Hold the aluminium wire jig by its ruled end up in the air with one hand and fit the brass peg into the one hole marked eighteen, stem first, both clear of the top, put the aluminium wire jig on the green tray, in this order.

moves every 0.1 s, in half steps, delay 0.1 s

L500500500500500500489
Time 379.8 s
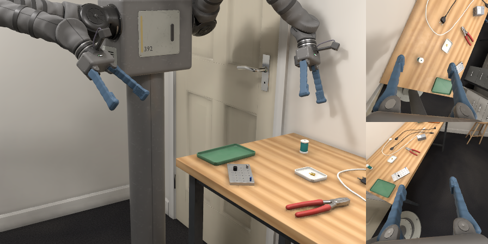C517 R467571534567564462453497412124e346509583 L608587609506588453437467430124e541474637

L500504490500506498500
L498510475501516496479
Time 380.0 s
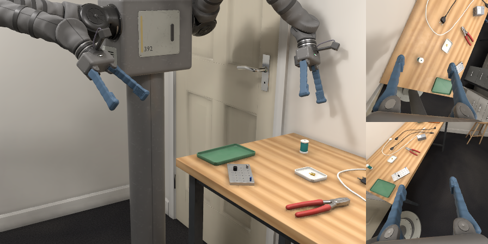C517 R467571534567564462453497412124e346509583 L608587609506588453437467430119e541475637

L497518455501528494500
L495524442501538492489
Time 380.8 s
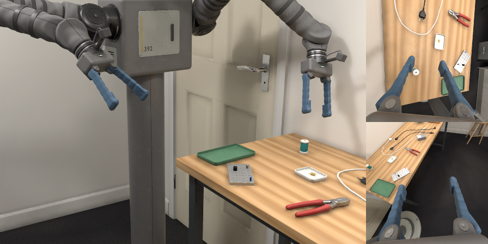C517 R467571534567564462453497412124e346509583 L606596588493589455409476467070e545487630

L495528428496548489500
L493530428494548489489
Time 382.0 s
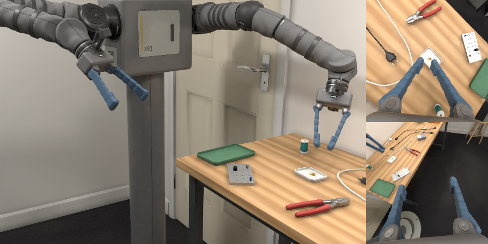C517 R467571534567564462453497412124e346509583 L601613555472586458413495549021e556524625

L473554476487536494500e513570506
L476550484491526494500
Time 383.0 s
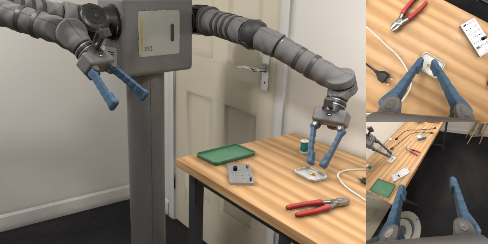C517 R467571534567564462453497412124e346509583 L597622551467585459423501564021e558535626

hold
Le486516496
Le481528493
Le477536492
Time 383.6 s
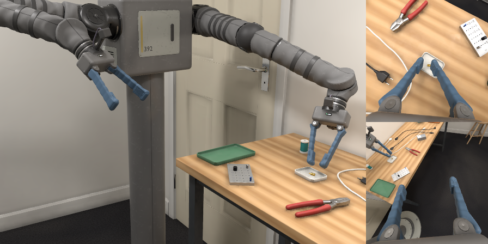C517 R467571534567564462453497412124e346509583 L597622551467585459423501564021e555540625

Le484538499
L500502500e488540502
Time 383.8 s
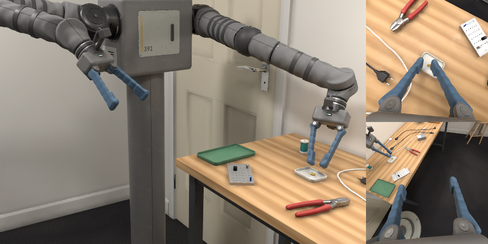C517 R467571534567564462453497412124e346509583 L597622551467585459423501564021e554543625

Le489540504
Le491540505
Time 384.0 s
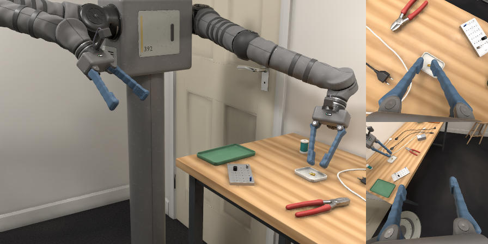C517 R467571534567564462453497412124e346509583 L597622551467585459423501564021e553545625

Le495540507
Le496542510
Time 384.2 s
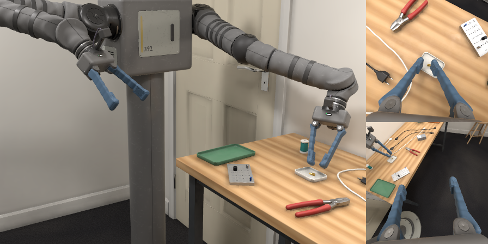C517 R467571534567564462453497412124e346509583 L597622551467585459423501564021e552549626

Le498546514
Le502542514
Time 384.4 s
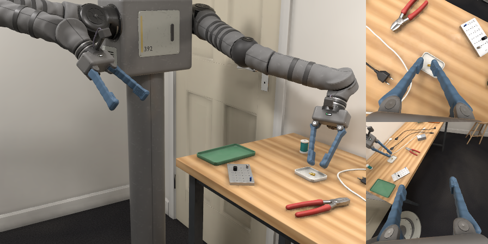C517 R467571534567564462453497412124e346509583 L597622551467585459423501564021e552553627

Le505540517
Le507538517
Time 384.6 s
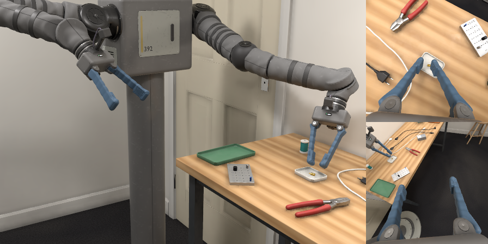C517 R467571534567564462453497412124e346509583 L597622551467585459423502564021e552556628

Le511538520
Le513536520
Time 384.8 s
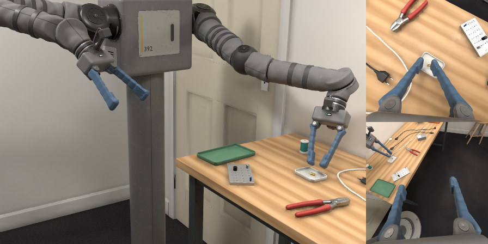C517 R467571534567564462453497412124e346509583 L597622551467585459423502564021e553559629

Le515534523
Le518532525
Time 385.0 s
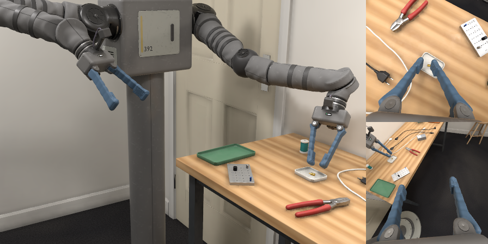C517 R467571534567564462453497412124e346509583 L597622551467585459423502564021e554561630

Le522532526
Le522528526
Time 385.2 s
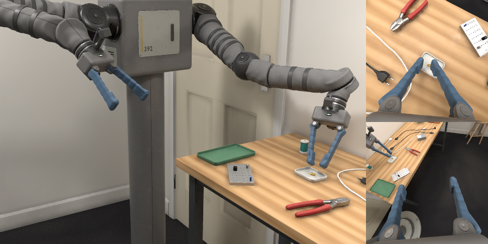C517 R467571534567564462453497412124e346509583 L597622551468585459423502564021e556565633

hold
L498500500
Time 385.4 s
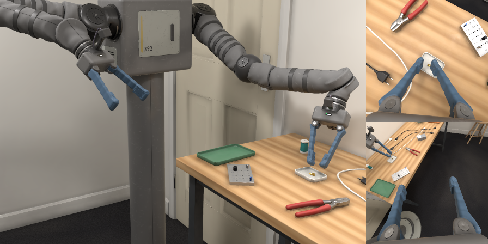C517 R467571534567564462453497412124e346509583 L597622551468585459423502564021e558566635

hold
hold
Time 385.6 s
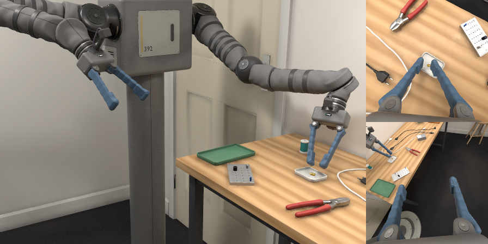C517 R467571534567564462453497412124e346509583 L597622551467585459423502564021e558567635

hold
L491510505505502497500
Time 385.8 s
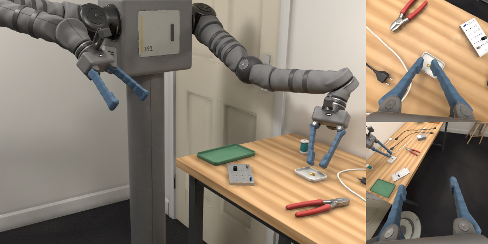C517 R467571534567564462453497412124e346509583 L597622551467585459423501564021e558567635

L482522509507502493500
L478532509509502491500
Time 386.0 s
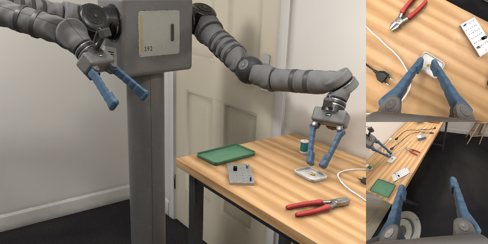C517 R467571534567564462453497412124e346509583 L596623551468586461424501565021e556568635

L487534508507502493500
L493530503
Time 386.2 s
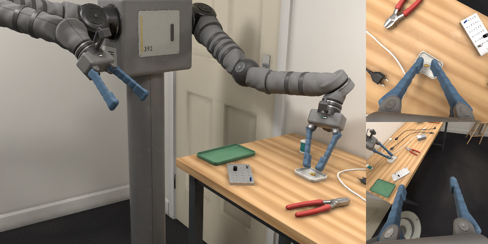C517 R467571534567564462453497412124e346509583 L594626552470588463424502565021e554570635

L498524502
hold
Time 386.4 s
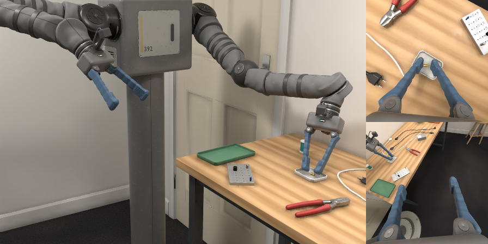C517 R467571534567564462453497412124e346509583 L594629552470588463424502566021e555570635

L500508500
L500504500
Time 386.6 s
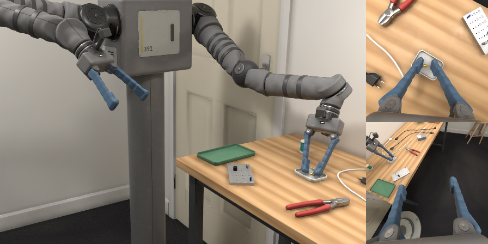C517 R467571534567564462453497412124e346509583 L594629552470588464425502566021e555570635

L500504500500500500491
hold
hold
